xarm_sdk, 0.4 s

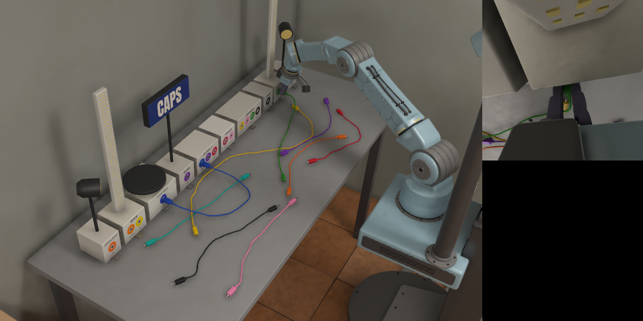R 722 -261 49, 25 1 -97, 1 -100 0, 11. Base. Camera -167 1444 1286, 41 -65 -64, -84 -54 1
arm.set_servo_cartesian([721.7, -261.4, 49.0, -179.7, -14.7, 0.5])
arm.set_gripper_position(135)
base.move(0.0, 0.0, 0.0)

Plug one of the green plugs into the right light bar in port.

arm.set_servo_cartesian([732.1, -261.8, 48.9, -179.9, -15.5, 0.7])
arm.set_gripper_position(0)
base.move(0.0, 0.2, 0.0)
